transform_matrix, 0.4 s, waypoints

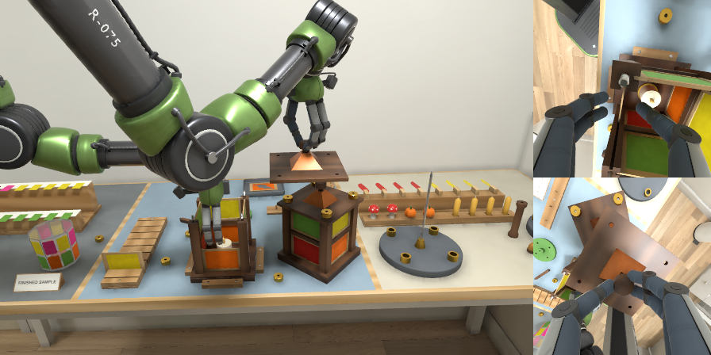R 585 -207 359, -1 -5 -100, -20 -98 6, 16, tips 0 -17 145, 12 16 146, -12 17 146. L 457 -37 131, -6 -5 -100, 73 67 -7, 38, tips 0 28 146, 12 -27 147, -12 -27 146. Base. Camera -34 -633 624, 69 60 -42, 64 -77 -4
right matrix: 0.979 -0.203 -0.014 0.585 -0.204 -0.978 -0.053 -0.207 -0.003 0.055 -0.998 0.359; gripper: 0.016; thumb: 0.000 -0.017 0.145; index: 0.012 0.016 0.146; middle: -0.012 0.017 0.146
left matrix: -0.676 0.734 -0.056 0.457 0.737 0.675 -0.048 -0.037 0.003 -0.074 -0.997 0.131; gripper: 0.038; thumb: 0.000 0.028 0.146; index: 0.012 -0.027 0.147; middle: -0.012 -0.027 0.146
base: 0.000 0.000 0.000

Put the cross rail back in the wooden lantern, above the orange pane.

right matrix: 0.979 -0.203 -0.015 0.585 -0.204 -0.978 -0.053 -0.207 -0.004 0.055 -0.998 0.360; gripper: 0.001; thumb: 0.000 0.006 0.134; index: 0.012 -0.004 0.137; middle: -0.012 -0.002 0.137
left matrix: -0.663 0.746 -0.058 0.461 0.748 0.662 -0.047 -0.027 0.004 -0.075 -0.997 0.215; gripper: 0.039; middle: -0.012 -0.028 0.146
